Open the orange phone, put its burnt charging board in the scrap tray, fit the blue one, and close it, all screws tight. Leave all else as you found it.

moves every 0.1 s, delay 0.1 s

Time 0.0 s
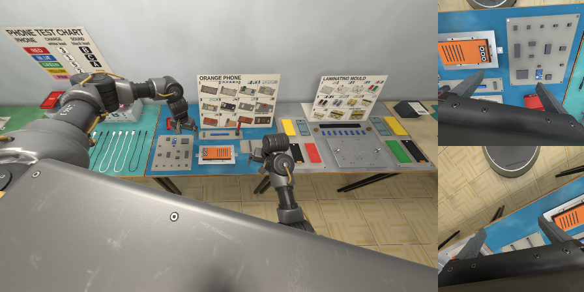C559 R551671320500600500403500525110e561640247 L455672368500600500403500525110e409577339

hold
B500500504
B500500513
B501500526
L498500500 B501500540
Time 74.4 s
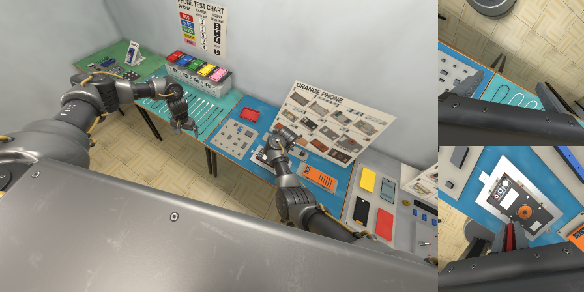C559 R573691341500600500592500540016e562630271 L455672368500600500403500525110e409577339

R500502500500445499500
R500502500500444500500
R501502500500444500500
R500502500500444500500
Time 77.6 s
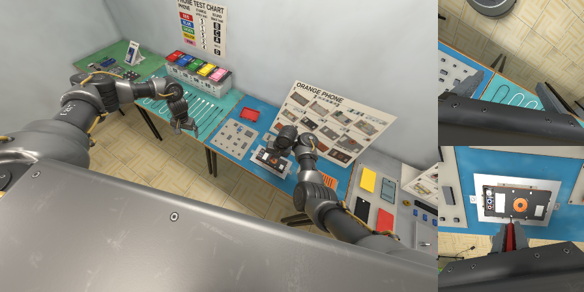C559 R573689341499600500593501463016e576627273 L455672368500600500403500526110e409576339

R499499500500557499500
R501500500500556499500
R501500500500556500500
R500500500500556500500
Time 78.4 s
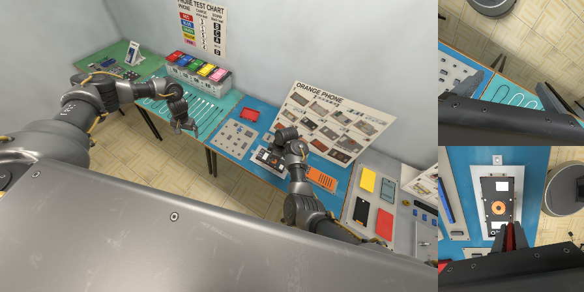C559 R572690341500600500455500411016e568633265 L455672368500600500403500525110e409577339

R501500500500556500500
R500500500500557500500
R501500500500556500500
R500500500500556500500
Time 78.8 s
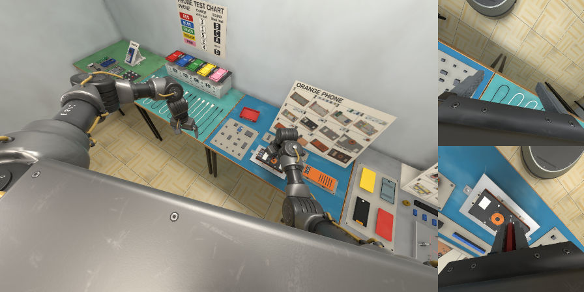C559 R573690341500600500404500473016e567634263 L455672368500600500403500525110e409577339

R500499500500556499500
R501499500500556499500
R501500500500556500500
R500500500500556500500
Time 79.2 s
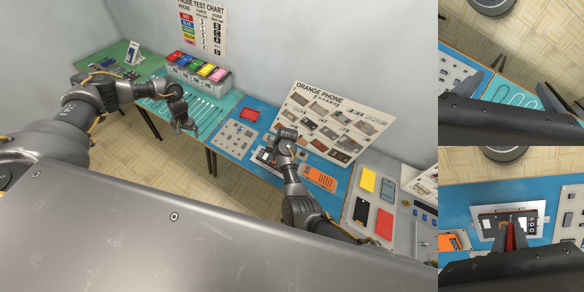C559 R573690341500600500415500553016e567633264 L455672368500600500403500525110e409577339

R500500500500556500500
R500500499500556500500
R500500499500556500500
R500499500500557500500
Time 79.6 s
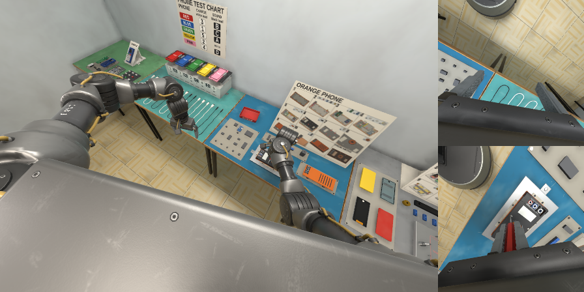C559 R573690341500600500481500598016e565632267 L455672368500600500403500525110e409577339

R500500500500556500500
R500500499500556500500
R500500499499556500500
R500500499499556500500e493493511
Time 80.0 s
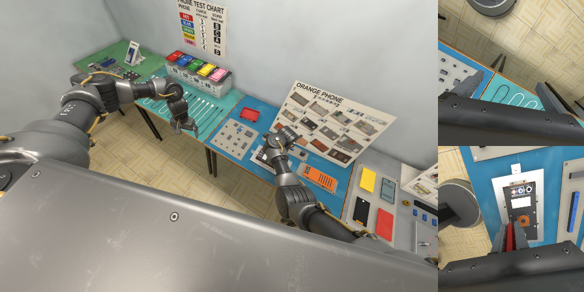C559 R573690341499600501559500580016e562629272 L455672368500600500403500525110e409577339

R499499500499556499500e498498504
R500500500500556499500e501501500
R501500500500554500500e500501499
R500502499500539501500e499501498
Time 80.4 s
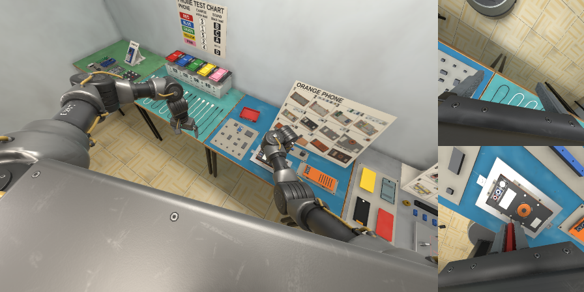C559 R573689341500600500599500511016e560627275 L455672368500600500403500526110e409576339

R500503499500523500500
R499504500500510500500
R500504500500503500500
R500503500
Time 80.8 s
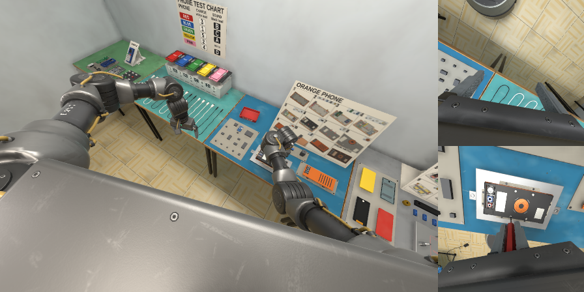C559 R573691341500600500598500481016e559627275 L455672368500600500403500525110e409577339

hold
hold
R500502500500500500500
R500502500500496500500
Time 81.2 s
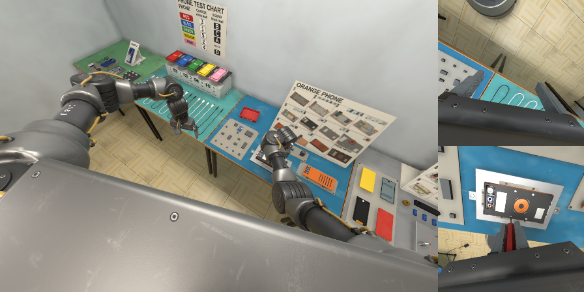C559 R573691341500600500598500481016e558627275 L455672368500600500403500525110e409577339

R501502500500477500500
R501502500501457500500
R501502500501446500500
R501502500500444500500
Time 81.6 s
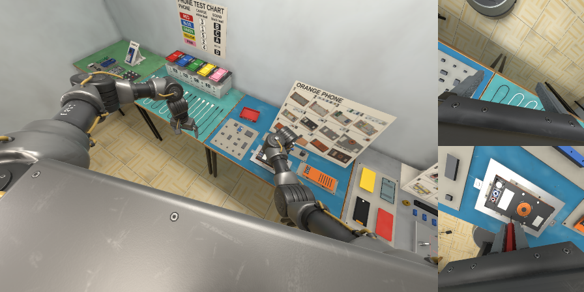C559 R573691341500600500598500521016e561628273 L455672368500600500403500525110e409577339

R501502500500443499500
R500502500500444499500
R500502501500444499500
R500502501500443500500
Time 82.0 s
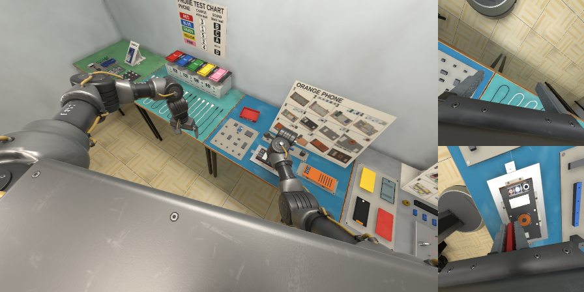C559 R573691341500600500553500585016e564632268 L455672368500600500403500525110e409577339

R500502500500444500500
R500502500500443500500
R500502500500444500500
R500502500500444500500
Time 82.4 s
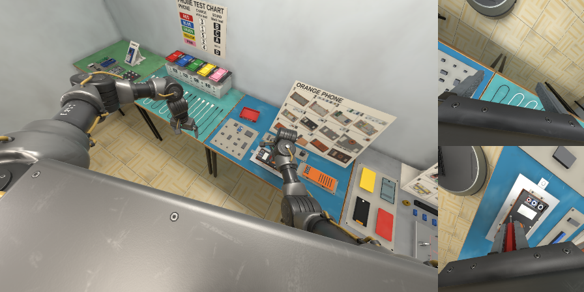C559 R573691341500600500475500597016e566633265 L455672368500600500403500525110e409577339

R500502500500444500500
R500502500500443500500
R500502500500443500500
R499502500500443500500
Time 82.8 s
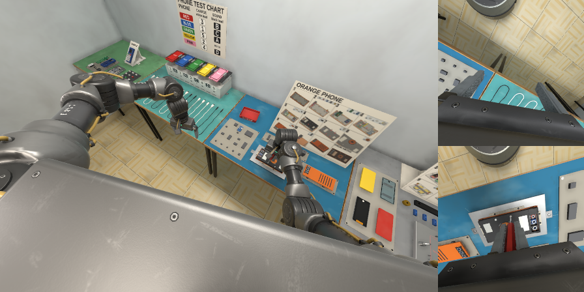C559 R573691341500600501413500549016e567634264 L455672368500600500403500525110e409577339

R499502500500444499500
R499502500500444499500
R500502500500443500500
R500502500499444500500e508494510
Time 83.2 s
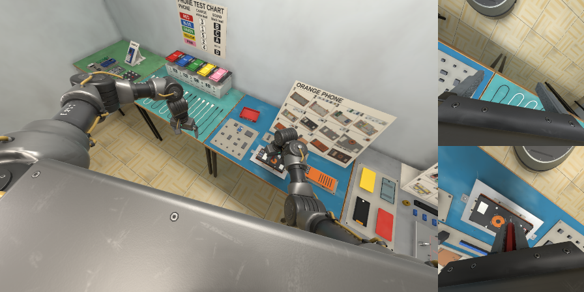C559 R573691342500600500404500471016e569633265 L455672368500600500403500525110e409577339

R500502499500444500500
R500502499500444500500
R500502499500444500500
R500502499500443499500
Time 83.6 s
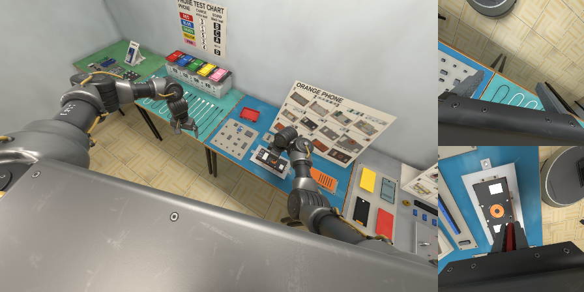C559 R572691341500600500454500411016e572631268 L455672368500600500403500525110e409577339

R500502499500443500500
R500502499500443500500
R501502499500443500500e516490510
R501502499501443500500e511495505
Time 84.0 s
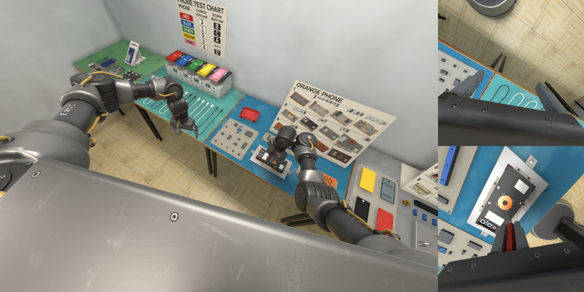C559 R572691341500600500534500406016e577626274 L455672368500600500403500525110e409577339

R501502499501443500500e505499500
R501502500501445500500e501502497
R500502500500455499500e500502497
R500502500500465500500e500502498
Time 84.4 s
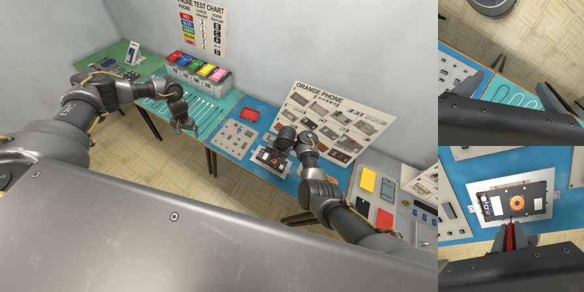C559 R573691341500600500590500457016e580625276 L455672368500600500403500525110e409577339

R501502500500474500500e500501498
R500502500500480500500
R500502500501483500500e503501499
R500502500501484501500e501502498
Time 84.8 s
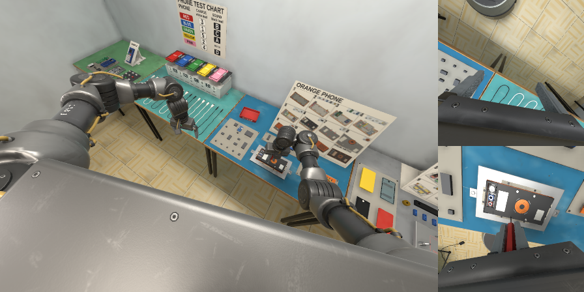C559 R573691341501600500600499491016e580625276 L455672368500600500403500525110e409577339

R501502500500485500500
R500502500500486500500e501500499
R500502500500491500500
hold
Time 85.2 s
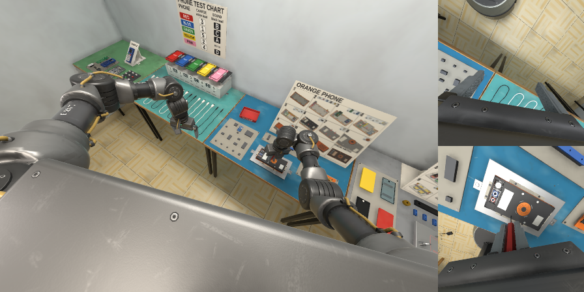C559 R573691341500600500599500510016e580625276 L455672368500600500403500525110e409577339

hold
R500498500501502500500
R500495500501508500500e490506494
R500495500500526500500e483510490
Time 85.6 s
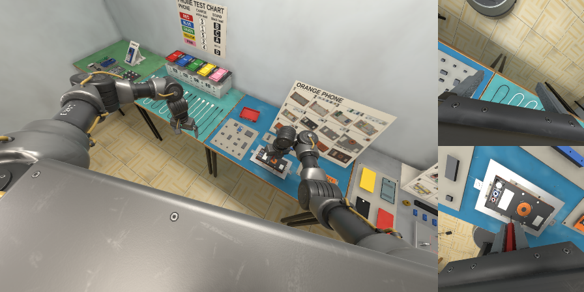C559 R573690341500600500600500509016e579625275 L455672368500600500403500525110e409577339

R500497499500544500500e482512486
R501499498500553500500
R501500499500554500500
R502500499500555499500
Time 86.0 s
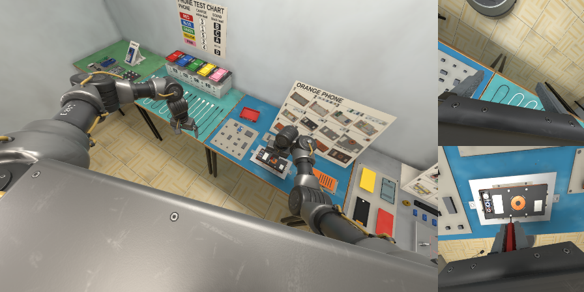C559 R573689341499600500585501448016e573629271 L455672368500600500403500525110e409577339

R502500499500555499500
R502500499500554500500
R502500498500554500500
R503499498500554499500
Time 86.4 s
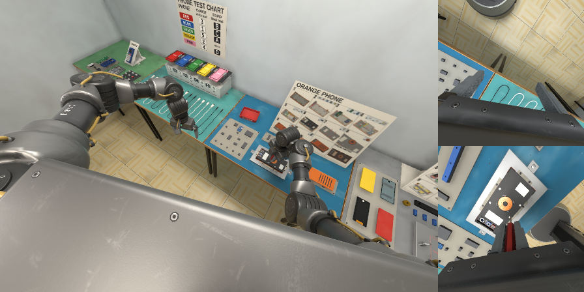C559 R574689340499600500522500402016e569632266 L455672368500600500403500525110e409577339

R504500497500555499500
R504500497500555500500
R504500498500554500500
R504500498500555500500
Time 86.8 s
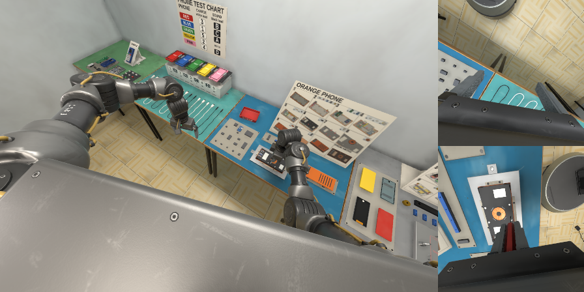C559 R575689339500600500444500417016e568634262 L455672368500600500403500525110e409577339

R505500497500554500500
R505500497500554500500
R506500497500554499500
R505500497500555499500
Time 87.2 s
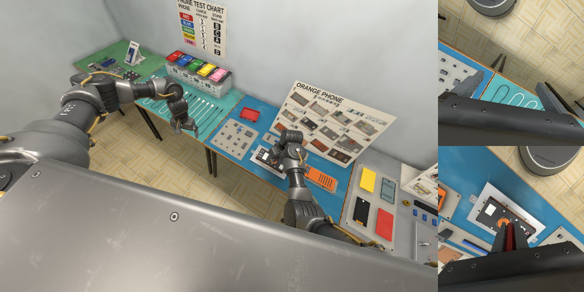C559 R577689338500600500402500482016e568635261 L455672368500600500403500525110e409577339

R505500497500555500500
R505500497500555500500
R505500497500554500500
R505500496500554500500
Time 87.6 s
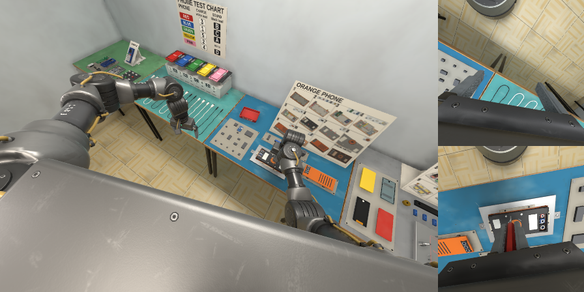C559 R579689337500600500419500558016e569635261 L455672368500600500403500525110e409577339

R505499496500555500500
R504499497500555500500
R503500497500555500500
R502500498500555500500
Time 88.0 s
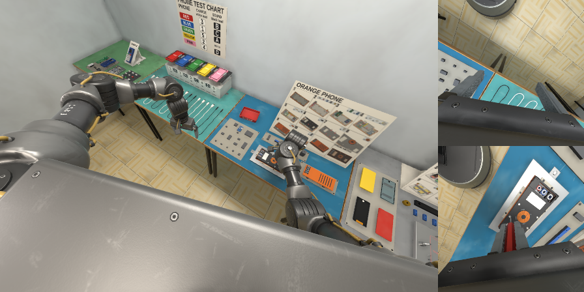C559 R581689336500600500486500599016e570634262 L455672368500600500403500525110e409577339

R502500498500555500500
R501500498499554500500
R501500498499554500500e498495510
R501499499500555500500e499497505
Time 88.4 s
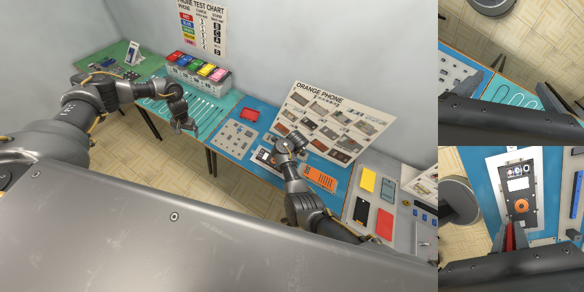C559 R582689335500600500562500579016e569632267 L455672368500600500403500525110e409577339

R500500499500555500500e499500502
R500500500500555500500e499500500
R499502500500552500500e498500501
R499502500500538500500
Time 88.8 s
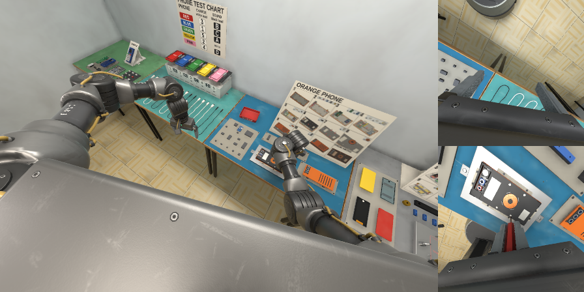C559 R582690334500600500599500511016e569631268 L455672368500600500403500525110e409577339

R499502500500523500500e497500501
R500500500500510500500
hold
hold
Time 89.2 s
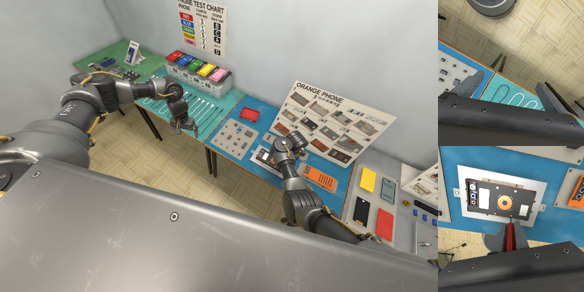C559 R582690334500600500598500480016e568631268 L455672368500600500403500525110e409577339

hold
R500501500
R500502500
R500503500
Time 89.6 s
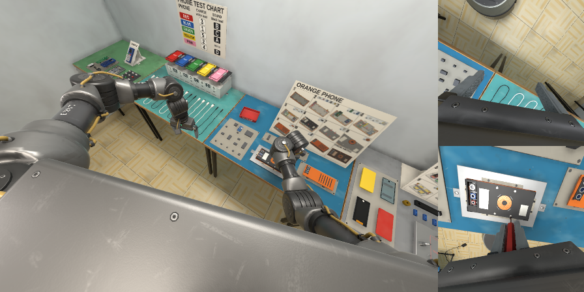C559 R582690334500600500598500481016e567631268 L455672368500600500403500525110e409577339

R500504500
hold
hold
hold
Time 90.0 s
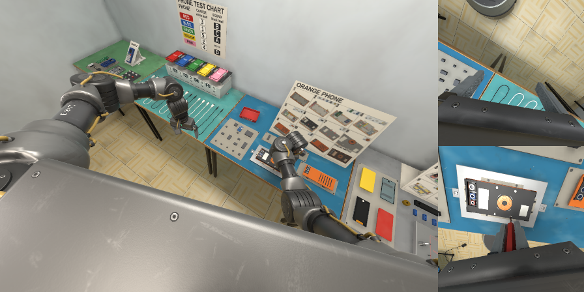C559 R582691335500600500598500481016e566631269 L455672368500600500403500525110e409577339

hold
R501502500500478500500
R501502500500456500500
R501502500501445500500
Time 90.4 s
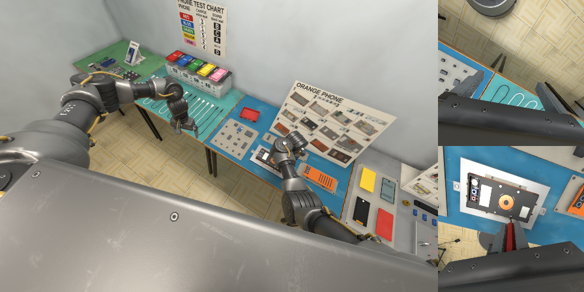C559 R582691335500600500600500501016e567631268 L455672368500600500403500525110e409577339

R501502500501444500500
R501502500500445499500
R501502501500445499500
R501502501500444500500
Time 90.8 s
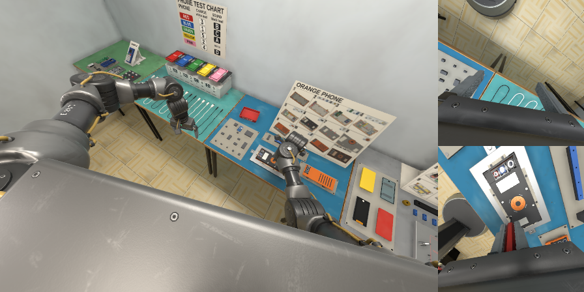C559 R582691335500600500570500572016e569634263 L455672368500600500403500525110e409577339

R501502501500444500500
R500502501501444500500
R500502501500445500500
R500502501500445500500
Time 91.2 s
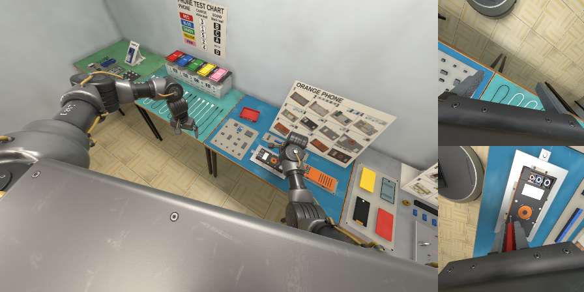C559 R582691335500600500496500600016e570636260 L455672368500600500403500525110e409577339

R500502501500444500500
R499502500501445500500
R499502500501445500500
R499502500500444500500
